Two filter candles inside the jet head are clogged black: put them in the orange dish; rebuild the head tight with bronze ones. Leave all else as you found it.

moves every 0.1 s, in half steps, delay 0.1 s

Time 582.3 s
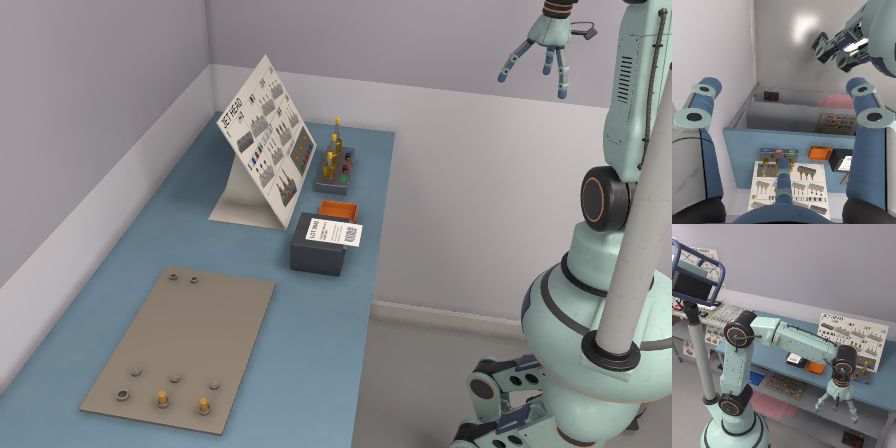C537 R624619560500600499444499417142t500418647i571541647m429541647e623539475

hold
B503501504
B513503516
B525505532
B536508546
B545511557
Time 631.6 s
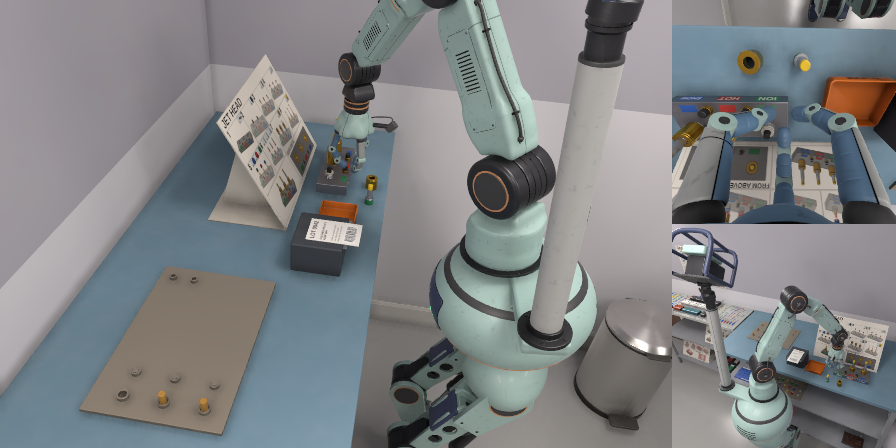C537 R516676551501600500438501422021t500481646i516509645m484509645e547551500

R455506532t500499501i501500501m499501501
R473502518t500498501i502501502m497501502
hold
R499500502
Ri501501500m499501500
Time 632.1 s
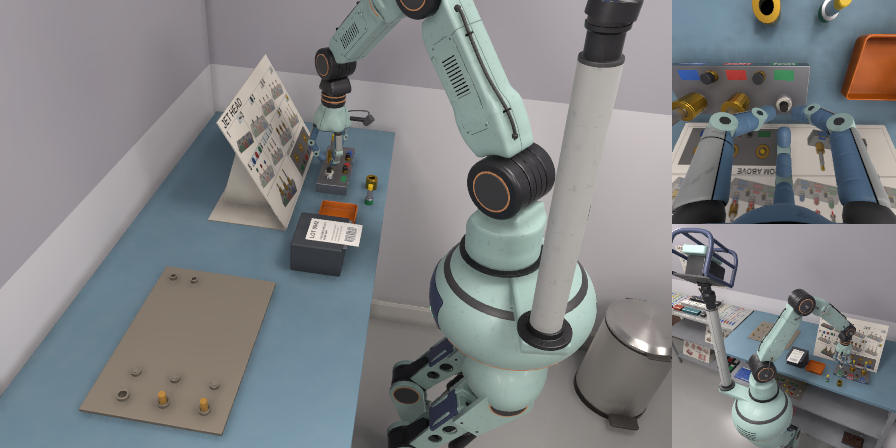C537 R504677559501600500438500422023t500480646i516509647m483509646e542557506

hold
hold
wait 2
R500518500
R500534500
R500534500
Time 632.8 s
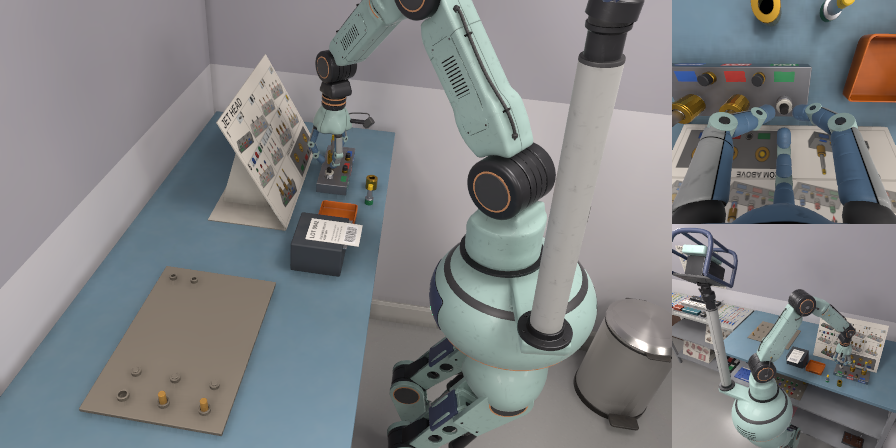C537 R505680559500600500438500422025t500480647i517510647m482510646e541557506

R500524500
R500512500
hold
hold
Rt500505500i496497500m504498500
hold
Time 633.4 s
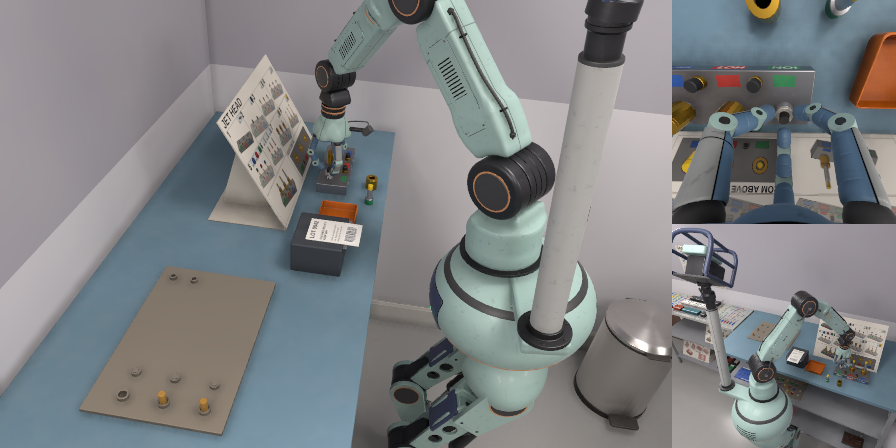C537 R505684559500600500438500422025t500480647i517510647m482510646e539560508

Rt500505500i496497500m504498500
Rt500505500i495498500m504498500
Rt500505500i495498500m504498500
Rt500505500i495498500m504497500
Rt500505500i495497500m504497500
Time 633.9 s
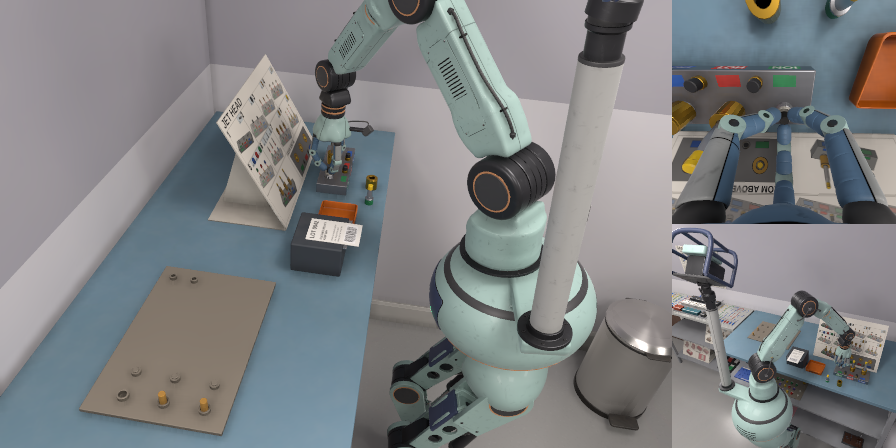C537 R505684559500600500438500422010t500488647i511507647m488507647e539560508

Rt500502499i497498498m503498499
Rt500505497i493496495m507496496
Ri492495494m507496495
Ri493496496
Rt500505497
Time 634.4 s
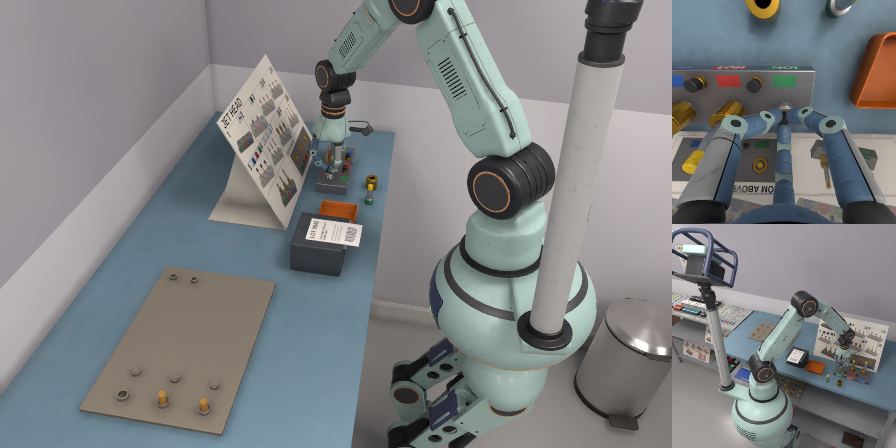C537 R505684559500600500438500422008t500489647i510506646m489506647e539560508

hold
hold
R500490500
R500478500
R501474498
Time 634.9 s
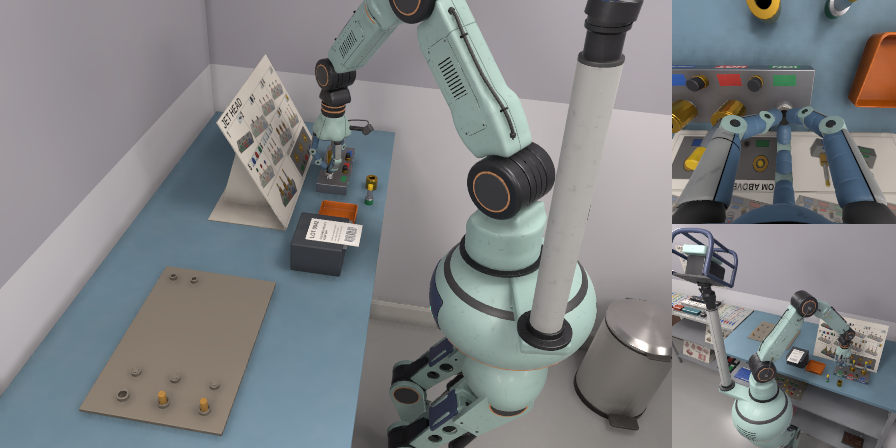C537 R504682559500600500438500422008t500489646i510506646m489506646e540560508

R501478498
R500486500
hold
hold
R502498479
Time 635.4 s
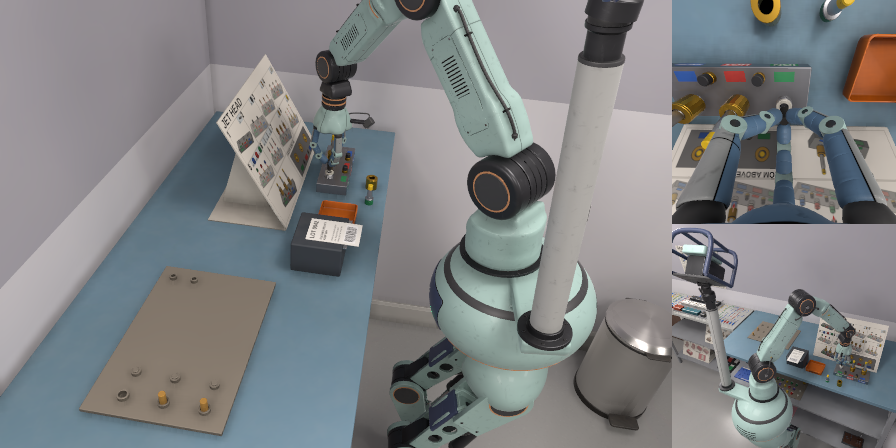C537 R505679559500600500438500422008t500489646i510506646m489506646e541557506

R504496455
R507492428
R509492410
R510492401
R510494398
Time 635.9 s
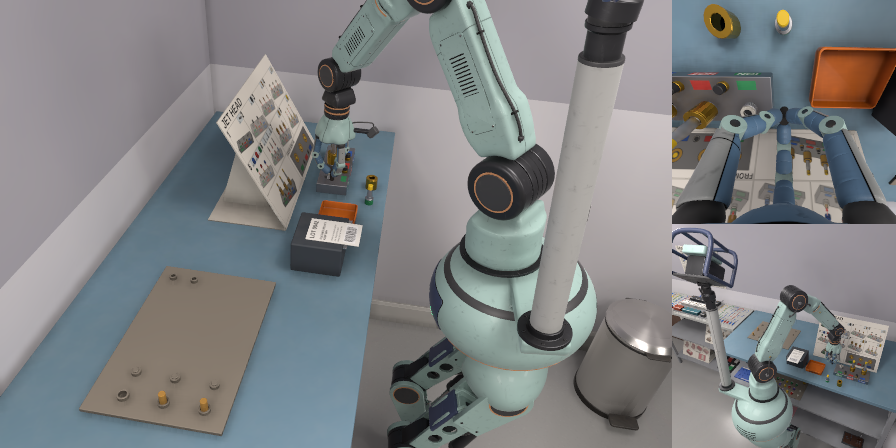C537 R506677542500600501438501422008t500489646i510506646m489506646e544552497

R509502403
R509510410497500501500
R506518437
R503524466
R502518487
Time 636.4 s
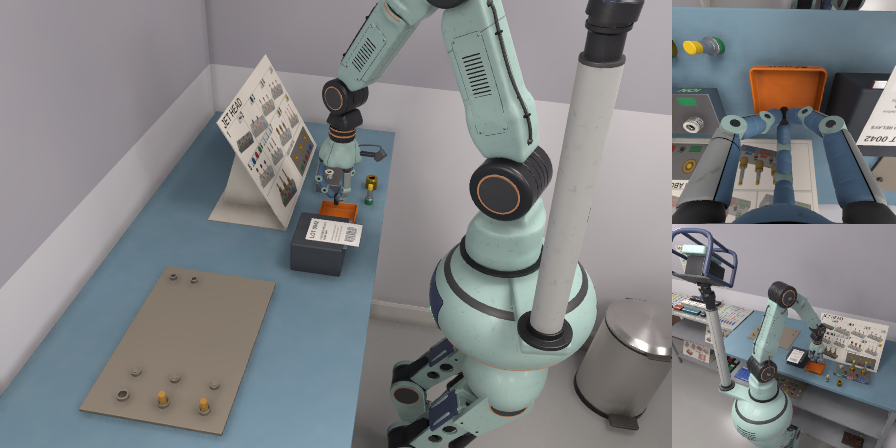C537 R509680519500600501438500422008t500489646i510506646m489506646e547546486

hold
hold
hold
hold
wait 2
R503514488
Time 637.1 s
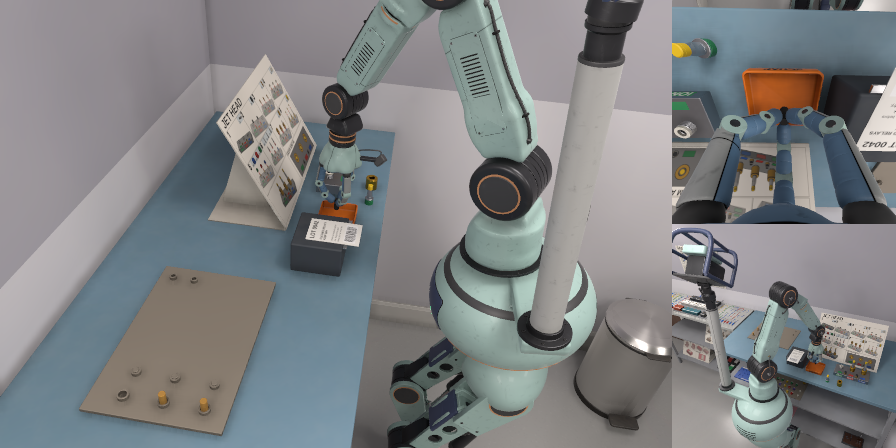C537 R509681519500600500438500422008t500489646i510506646m489506646e546547486

R506528477
R504536483
R501538496
R500532500
R500520500
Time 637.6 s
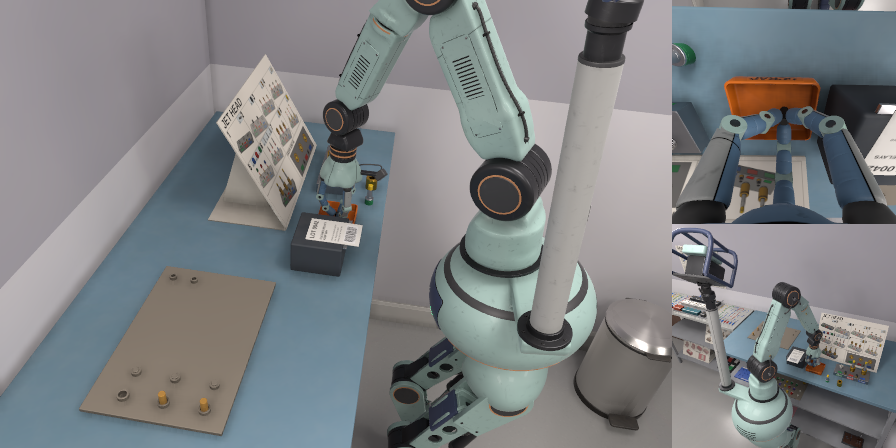C537 R510689516500600500438500422008t500489646i510506646m489506646e541550488

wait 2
Rt500504499i495498498m505498498
Rt500501499i498499499m502499499
Rt500499500i501501500m499500500
Rt500497500i503502500m497501500
R500502500t500495500i505503500m496502500
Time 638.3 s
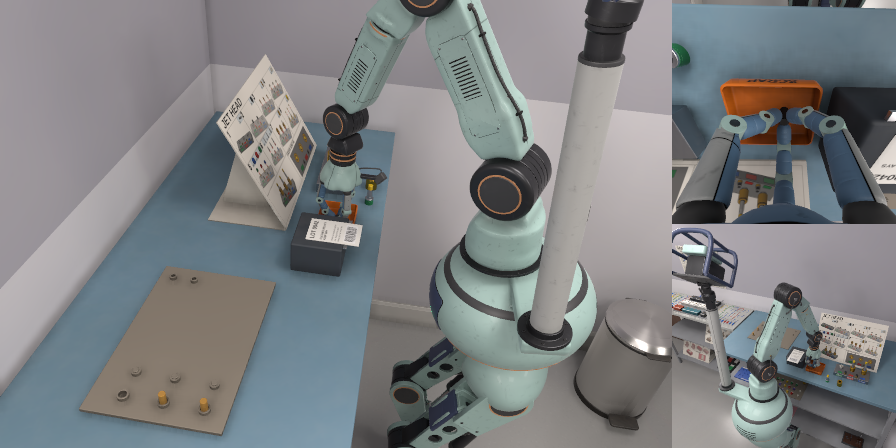C537 R510691515500600500438500422009t500488646i510506647m488507646e540551489

Rt500492500i507504500m494504500
Rt500494500i505503500m497502500
hold
hold
hold
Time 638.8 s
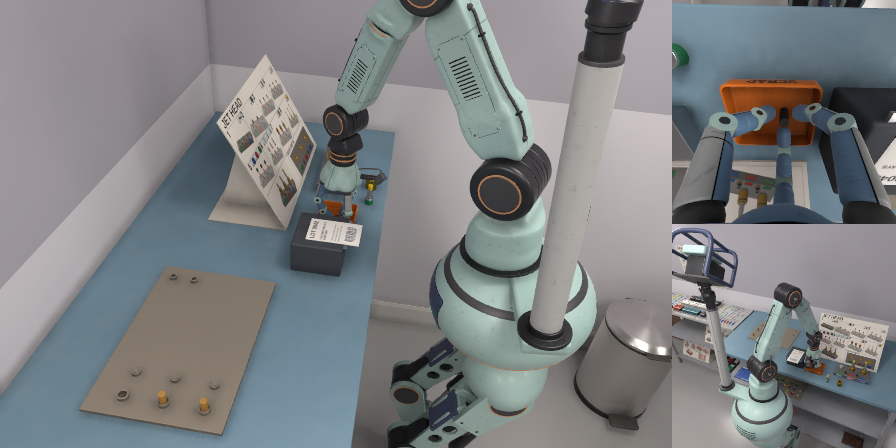C537 R510691515500600500438500422023t500480646i517510646m483510646e540551489

R500474500
R500446500
R501420496
R496404488
R487402470
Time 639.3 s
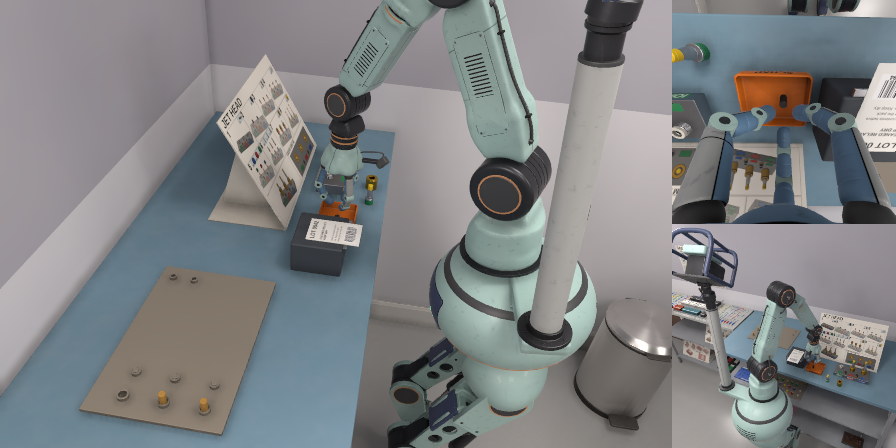C537 R510677515500600500438500422024t500480646i517510646m483510646e547546484

R477416448
R466446425
R459472406
R457496399
R458512397
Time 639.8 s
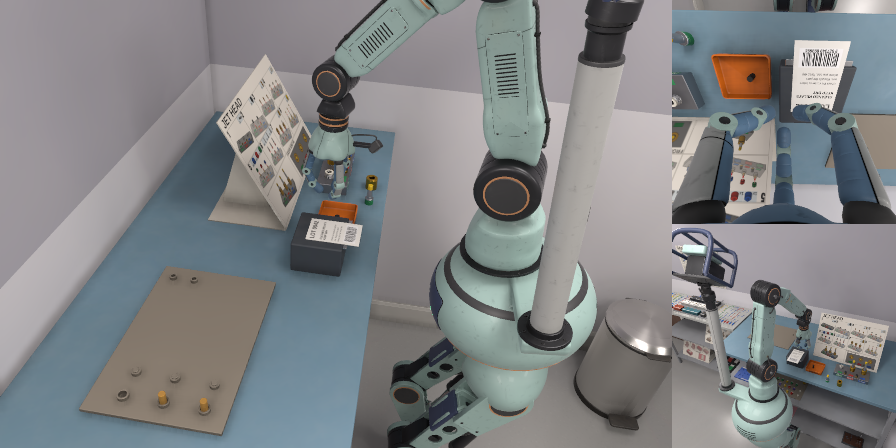C537 R502661496500600501438501422024t500480646i517510646m483510646e560539472

R458518397
R455518398
R456518396
R458518397
R458518397
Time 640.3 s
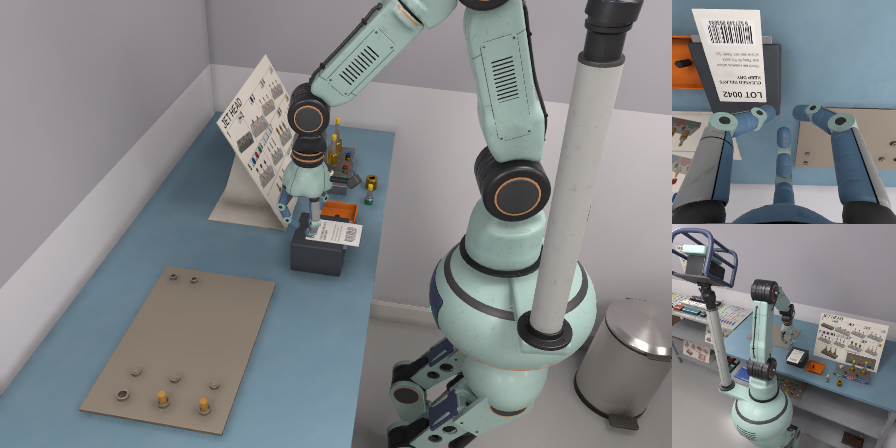C537 R490666469500600502438502422024t500480646i517510646m483510646e553541467

R456520396
R457520395
R458518397
R458518397
R456518396
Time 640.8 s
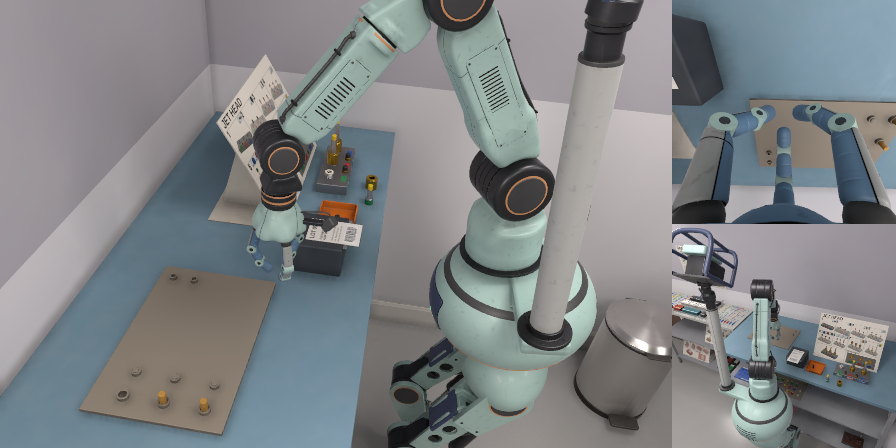C537 R479670441500600502438502422024t500480646i517510646m483510646e540547459

R457520395
R458520397
R458518397497500501500
R458518397
R458520400
